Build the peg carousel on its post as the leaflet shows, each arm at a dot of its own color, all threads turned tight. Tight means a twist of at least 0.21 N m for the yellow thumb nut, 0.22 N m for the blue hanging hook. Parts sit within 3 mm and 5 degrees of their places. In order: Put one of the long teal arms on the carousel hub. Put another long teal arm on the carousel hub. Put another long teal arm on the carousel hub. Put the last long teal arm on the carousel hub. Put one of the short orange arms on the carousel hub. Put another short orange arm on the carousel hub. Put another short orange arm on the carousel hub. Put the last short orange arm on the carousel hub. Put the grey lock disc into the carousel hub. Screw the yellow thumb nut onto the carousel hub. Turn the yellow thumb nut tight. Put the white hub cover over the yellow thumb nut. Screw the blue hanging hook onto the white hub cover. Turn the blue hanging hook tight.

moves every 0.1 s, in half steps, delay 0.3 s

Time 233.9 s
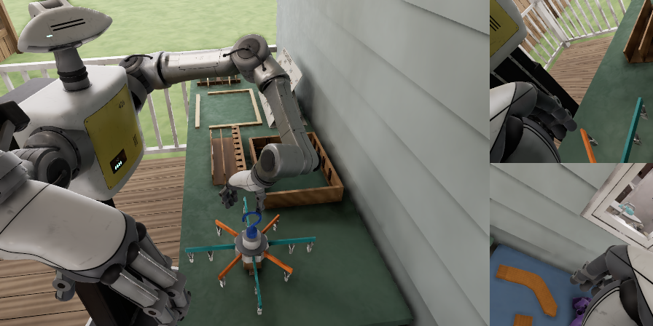C536 R465575299500600500599500483104t509490633i525612635m507613635r489613631e377585293 L494660416500600500586501449068t512490634i525405636m506405635r489405632e501578476

L449498493499482501500
L454498510499482501500
L462498524499480501500
L476498536499480501500t500498501
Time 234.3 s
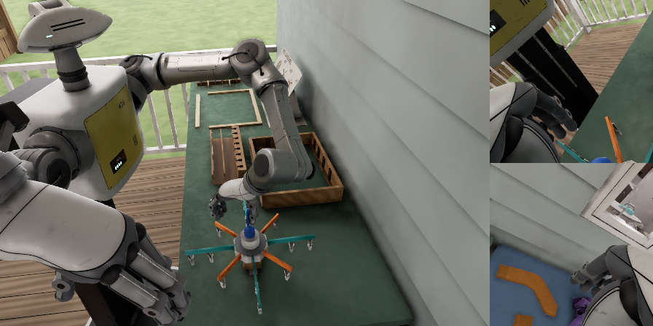C536 R465575299500600500599500483104t509490633i525612635m507613635r489613631e377585293 L485660410500600500593500463074t511495633i525405636m506405635r489405632e500579474

L492498544500480500500t500497501
L511498539500480500500t501496501e507492543
L529500531500478500500t501495500
L542500515499478501500
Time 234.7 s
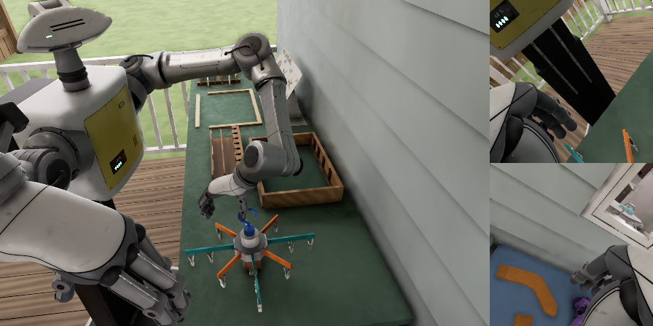C536 R465575299500600501599500483104t509490633i525612635m507613635r489613631e377585293 L480660415500600500597500478075t511497634i525405636m506405635r489405632e502577483

L544500497499478501500
L538500476500478500500t500503500
L529500464500482500500t499504500
L522498471500490500500t499505500
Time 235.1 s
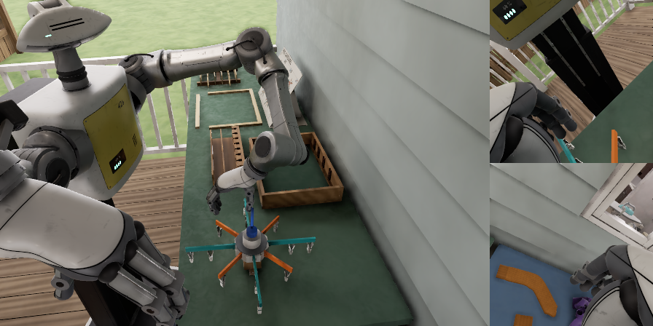C536 R465575299500600500599500483104t509490633i525612635m507613635r489613631e377584293 L487660419500600500600500492068t512489634i525405636m506405635r489405632e503576489

L519498485t499505500
L520500492t499505500
L517502495
L507502496t500499500
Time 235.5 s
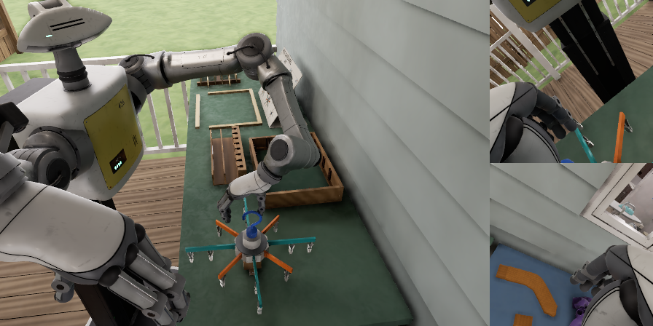C536 R465575299500600500599500483104t509490633i525612635m507613635r489613631e377585293 L494660412499600500600501503071t512492634i525405636m506405635r489405632e503579486

hold
hold
hold
L498512504t500499500i500502500m500502500r500502500
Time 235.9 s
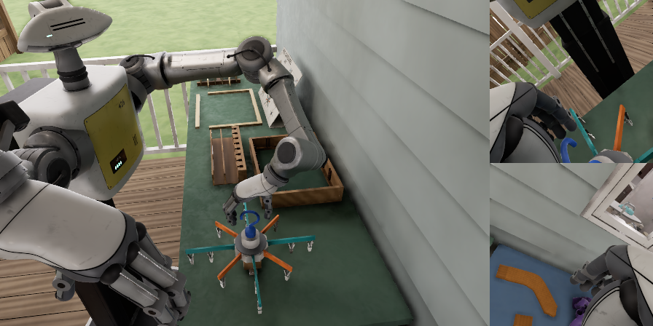C536 R465575299500600500599500483104t509490633i525612635m507613635r489613631e377585293 L497661410499600500600501502073t511494634i525405636m506405635r489405632e503581484

L498528504t501496500i500504500m500505500r500505500
L499540501i500504500m500505500
L499544501t501496500i500505500m500505500r500505500
L499542501t501496500i500505500m500505500r500505500
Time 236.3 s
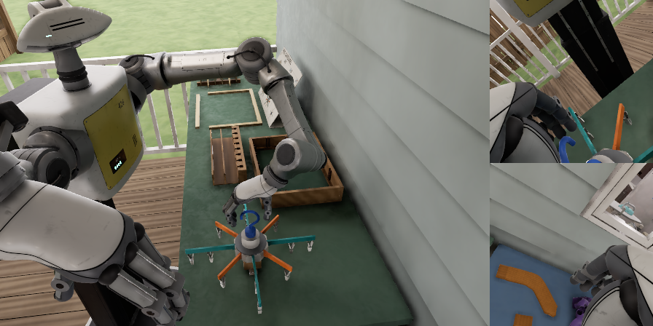C536 R465575299500600500599500483104t509490633i525612635m507613635r489613631e377585293 L497663411499600500600501502070t511493634i525407636m506406635r489406632e503581484

L496534501t501496500i500505500m500505500r500505500
L497522503t501496500i500505500m500505500r500505500
L500512503t501496500i500505500m500505500r500505500
Lt501496500i500505500m500505500r500505500
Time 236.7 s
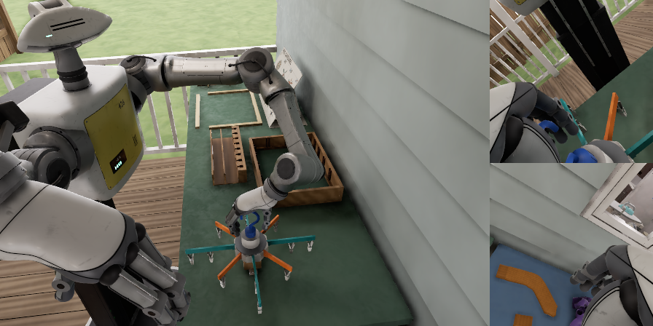C536 R465575299500600500599500483104t509490633i525612635m507613635r489613631e377585293 L497672410499600500600501502058t512487634i525413636m506413635r489413632e504588482

L497500503t501496500i500505500m500505500r500506500
Lt501496500i500506500m500505500r500506500
Lt501496500i500506500m500505500r500506500
Lt501496500i500506500m500505500r500506500
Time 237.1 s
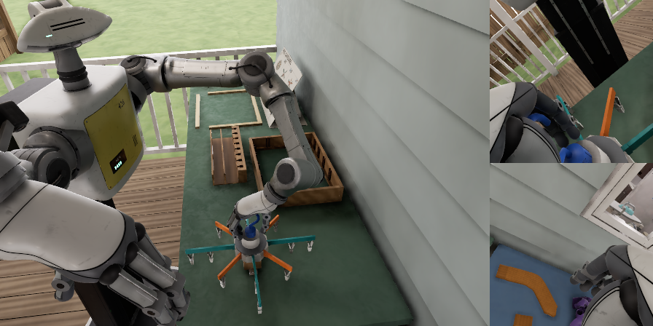C536 R465575299500600500599500483104t509490633i525612635m507613635r489613631e377585293 L497675410499600500600501502045t513482634i525420636m506421635r489420632e504590482

Lt501496500i500506500m500505500r500506500
Lt501496500i500506500m500505500r500506500
Lt501496500i500506500m500505500r500506500
Lt501496500i500506500m500505500r500506500
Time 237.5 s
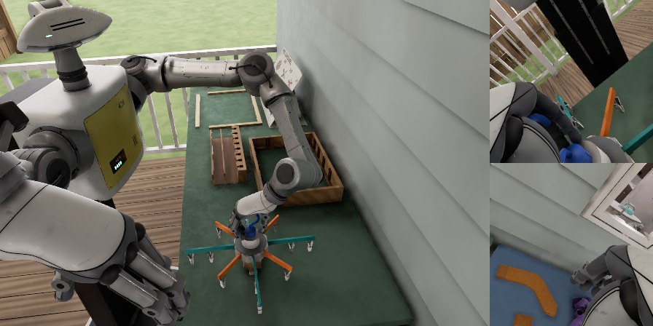C536 R465575299500600500599500483104t509490633i525612635m507613635r489613631e377585293 L497675410500600500600500502035t514478634i525427636m506426635r489427632e504590482

L499498501499502499500t501496500i500504500m500505500r500506500
L499498501499514499500t500499500m500501500
L500500503500528500500t501490498i499507497m500503498
L499500501500536500500t502481495i498512495m500505497
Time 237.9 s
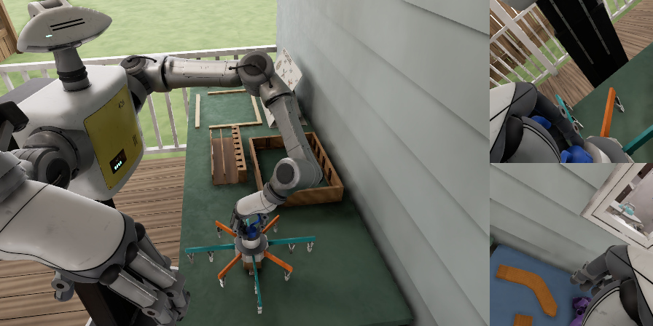C536 R465575299500600500599500483104t509490633i525612635m507613635r489613631e377585293 L497675410500600500600500502025t515473634i525433636m506432636r489435632e504590482

L499498501501540499500t502475492i498515494m500508497
L497498503501542499500t502476493
L497498503500542500500t502476493i497516495m500509497r500502500
L499498501499542499500t502477493
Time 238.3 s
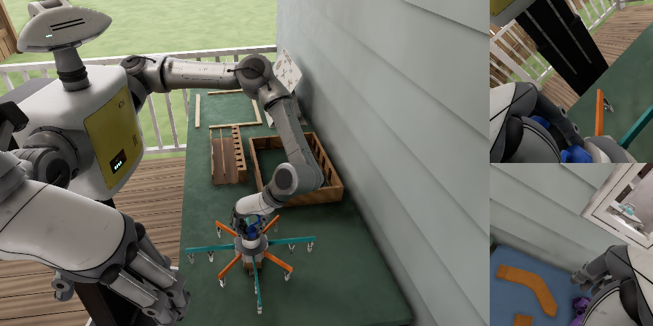C536 R465575299500600500599500483104t509490633i525612635m507613635r489613631e377585293 L497675410499600499598501481021t515471634i525434635m506432635r489438632e503591478

L499498501500540497500t502477492e484494457
L499498501501536499500t502477492
L499498501501530499500t502477492
L499498501500516500500t501477493i498517494
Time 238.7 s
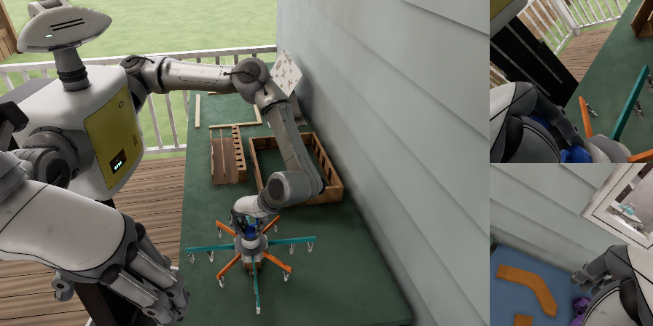C536 R465575299500600500599500483104t509490633i525612635m507613635r489613631e377585293 L497675410499600499587500451021t515470634i525434636m507432636r489440632e501590470

Lt501477493
Lt501477493
Lt501477493
Lt501482495i498512496m500507497
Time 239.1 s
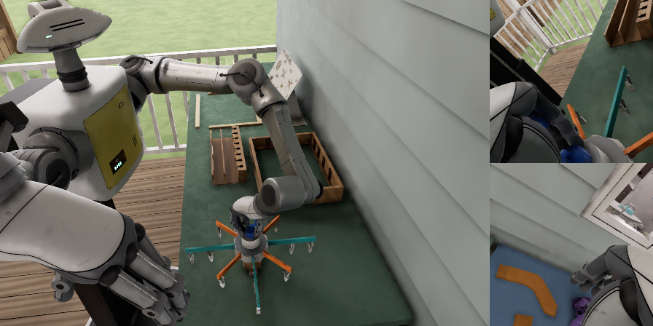C536 R465575299500600500599500483104t509490633i525612635m507613635r489613631e377584293 L497675410499600500577501436021t515470634i525434636m507432636r489440632e499589465

Lt500494499i499504499m500502499
Lt500501500i500499500m500499500
L498498504r500499500
Lm500499500r500498500
Lt500501500i500499500r500498500
Lt500503500i500498500m500497500r500496500
Lt499506500i499492499m500493499r500492500
